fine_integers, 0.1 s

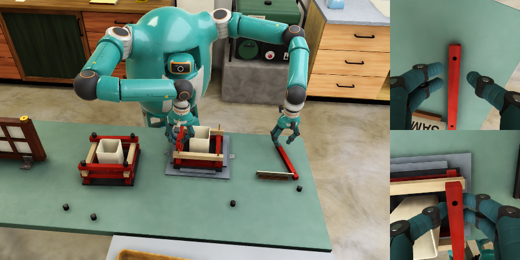R 394 -143 139, -7 -5 -100, -53 -85 8, 12, tips 0 -15 143, 12 14 145, -12 14 146. L 515 278 61, -1 0 -100, 30 96 0, 30, tips 0 24 146, 12 -22 146, -12 -23 147. Base. Camera 1203 -495 945, -67 35 -65, 45 89 1
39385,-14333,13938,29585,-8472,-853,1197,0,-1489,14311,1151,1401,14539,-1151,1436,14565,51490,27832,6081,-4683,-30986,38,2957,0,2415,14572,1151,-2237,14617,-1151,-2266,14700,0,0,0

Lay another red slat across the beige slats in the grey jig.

39372,-14461,12935,29510,-8469,-920,0,0,874,12997,1151,-616,13615,-1152,-573,13698,51509,27857,6131,-4678,-30994,38,2933,0,2411,14577,1151,-2248,14611,-1152,-2255,14705,8,15,-1
